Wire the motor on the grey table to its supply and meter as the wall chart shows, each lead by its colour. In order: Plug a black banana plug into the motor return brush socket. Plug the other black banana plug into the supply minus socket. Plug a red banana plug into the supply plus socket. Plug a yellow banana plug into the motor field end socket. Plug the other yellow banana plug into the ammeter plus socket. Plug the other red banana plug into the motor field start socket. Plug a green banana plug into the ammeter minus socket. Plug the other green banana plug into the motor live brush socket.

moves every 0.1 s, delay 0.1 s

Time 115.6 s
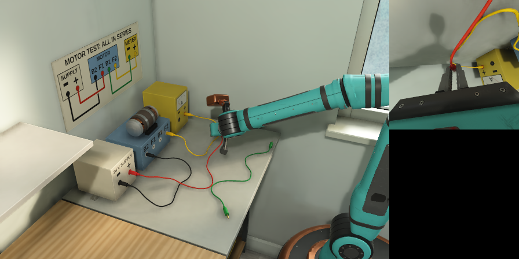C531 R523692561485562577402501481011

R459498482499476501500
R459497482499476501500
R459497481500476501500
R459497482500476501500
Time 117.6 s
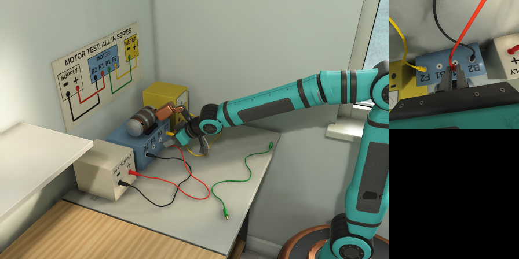C531 R473690538429563531460500408011

R494515502
R491517504
R489513505
R490506505
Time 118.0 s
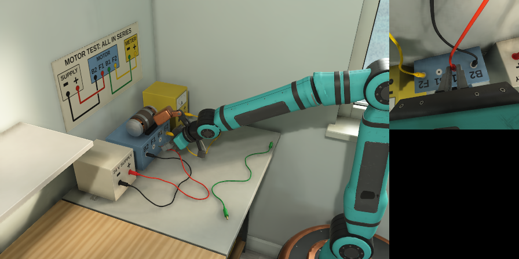C531 R470696539429563531460500408011

R492501504
R493499503
R492499503
R491498504
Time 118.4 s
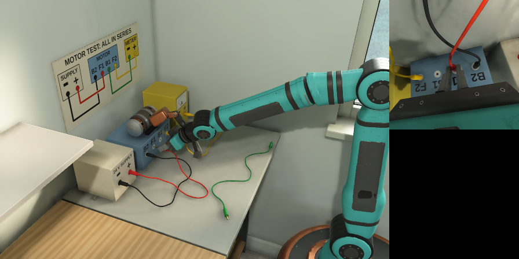C531 R467696541429563531460500408011

R489499505
R487499506
R485499507
R486499507
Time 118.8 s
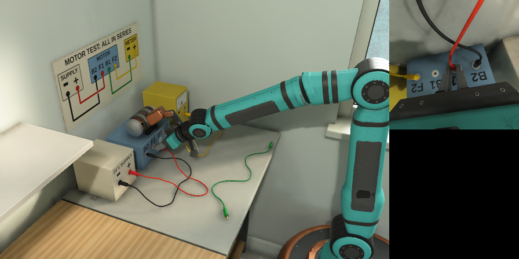C531 R464696542430564531460500408011

R487499506
hold
hold
hold
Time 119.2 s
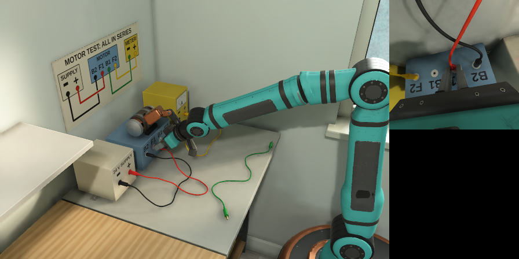C531 R463696542431565531460500409011

hold
R496499502
R501499500
R503499499
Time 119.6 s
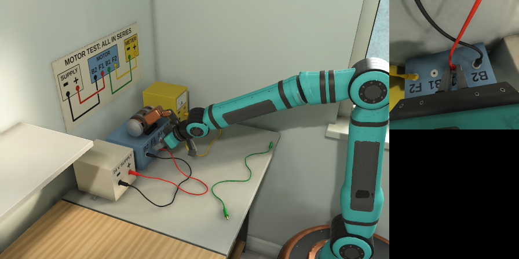C531 R463696542430564531460500408011

hold
hold
R502499500500500500519
hold
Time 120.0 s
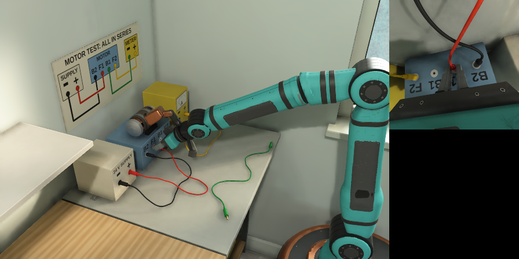C531 R463696542429563531460500408013

hold
hold
R501498499
R503495498
R507490497
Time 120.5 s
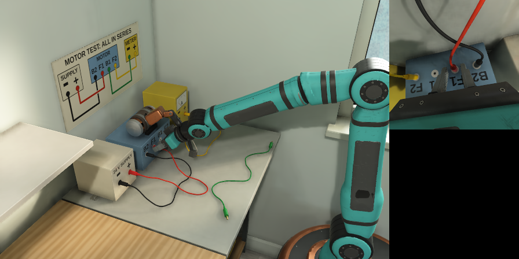C531 R464696542429563531460500408030

R514483497500504501500
R522478498500509501500
R535479501500515500500
R547484504500519500500
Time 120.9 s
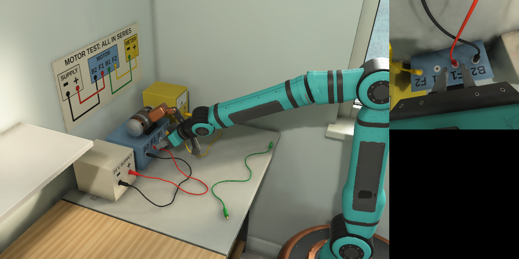C531 R469691541431563536454500411030

R555491508500521500500
R558497511501522500500
R558501512501522500500
R559503512500522499500
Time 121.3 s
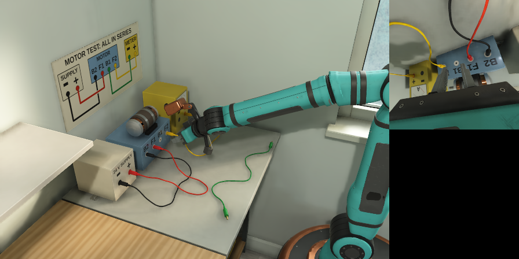C531 R488688544442563552433500426030

R559504512500522499500
R560504512500523499500
R560504512500523500500
R560504511500523500500
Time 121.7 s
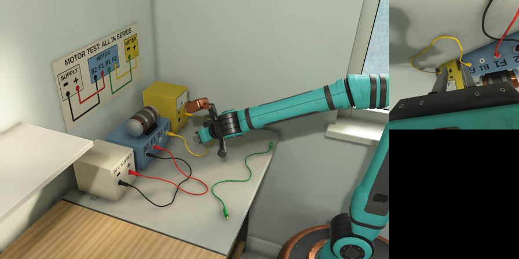C531 R510690549459563566415500447030

R560504511500522499500
R560505510500522499500
R560505510500522499500
R561505510500523499500
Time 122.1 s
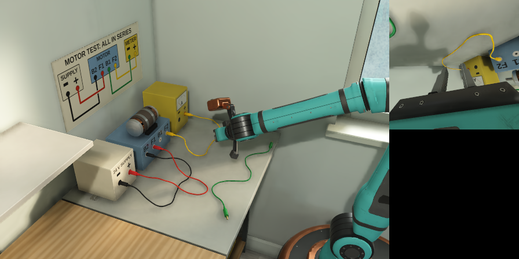C531 R531691553478562575404499472030

R561505510500523499500
R561505509500523499500
R560505509499523499500
R560505508499522499500
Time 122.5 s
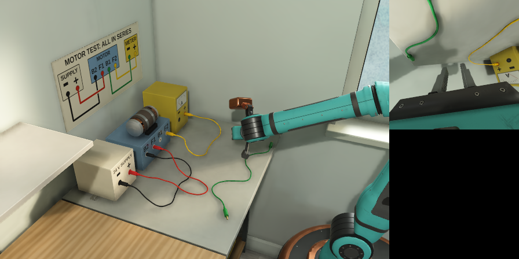C531 R553693557499562578400499500030

R557504507500521499500
R552504506500519499500
R541503505500515499500
R530502504499510499500
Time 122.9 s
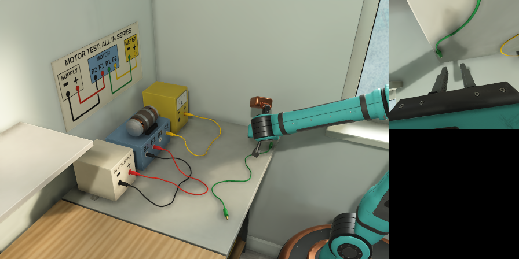C531 R572694560518562576403499524030

R518501502
hold
R503500499500501500500
hold
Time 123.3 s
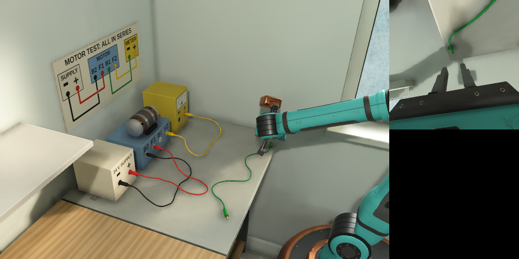C531 R578695561524563574405500530030

hold
R501499500
hold
R501500500
R502503502
R502508505500501500500
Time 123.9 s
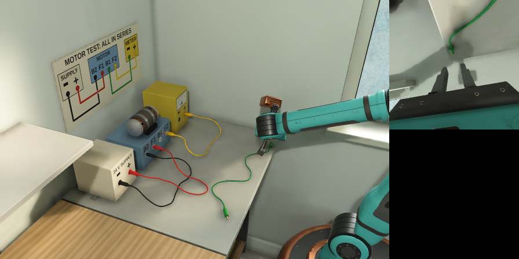C531 R578695561524563574405500531030

R503516509500502500500
R504524512500503500500
R504526510500503500500
R503523507
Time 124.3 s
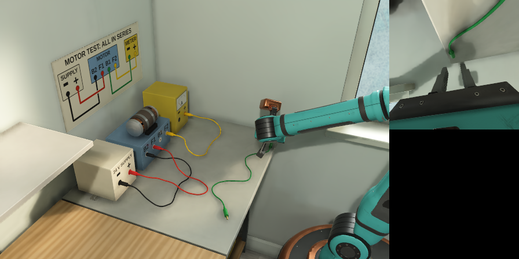C531 R579702564526563573406500533030

R502517503
R501512501
hold
R501503499
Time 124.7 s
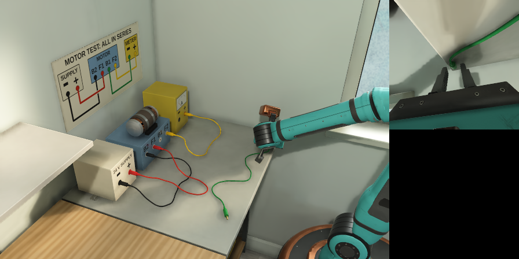C531 R579708565527563573406500534030

hold
R501500499500500500470
hold
hold
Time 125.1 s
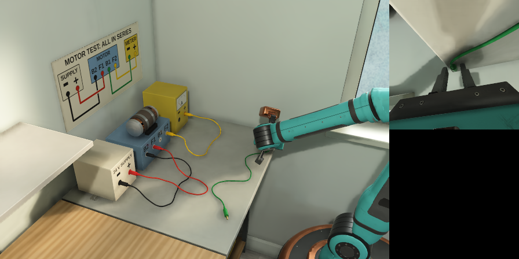C531 R579709565527563573406500534012

hold
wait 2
R501494500
R500488500500499500500
R497480501500495500500
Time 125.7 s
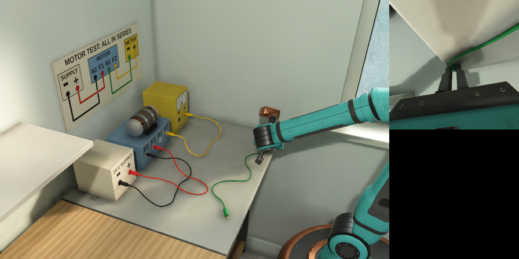C531 R579708565527563573406500534012

R492474503500489500500
R482470506500484501500
R473471509500480501500
R464477512501479500500
